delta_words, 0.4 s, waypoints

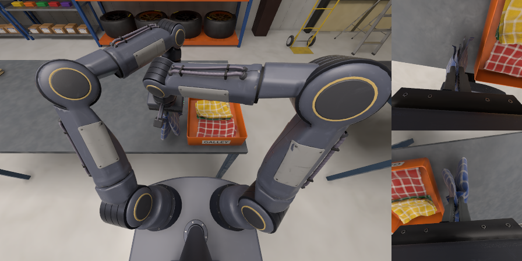R -109 407 335, -13 94 30, -99 -14 1, 7. L -108 407 438, -14 97 -18, 99 14 -1, 5. Base. Head 0 58. Camera 1451, 0 85 53, 100 0 0

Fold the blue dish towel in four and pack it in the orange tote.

R right 1 tipaway 0 close 1 L right 1 tipright 1 open 2 B500499500 E500500
